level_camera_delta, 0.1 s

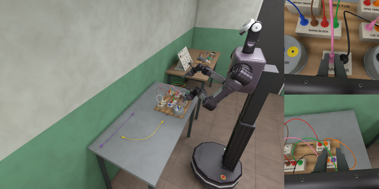R 432 825 1570, -62 68 38, 52 0 86, 19. L 408 1010 1369, -53 79 31, 51 1 86, 11. Base. Camera 1095, -2 56 83, 100 4 0

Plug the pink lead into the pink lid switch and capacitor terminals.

R500500500 L500504500500500500489
